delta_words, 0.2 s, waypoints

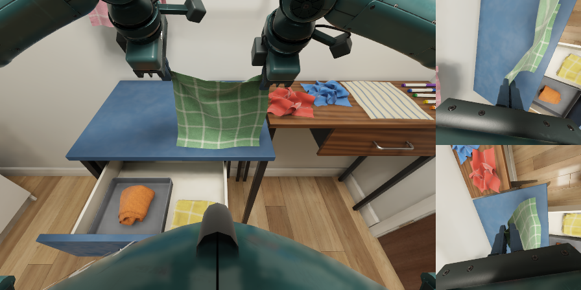R 106 208 379, 0 86 50, 0 50 -86, 8. L -114 189 380, 1 86 51, 0 51 -86, 2. Base. Head 0 48. Camera 590, 0 74 67, 100 0 0

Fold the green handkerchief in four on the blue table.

R down 15 away 17 tipaway 0 close 3 L right 1 down 14 away 17 tipnear 1 close 1 B500500500 E500500
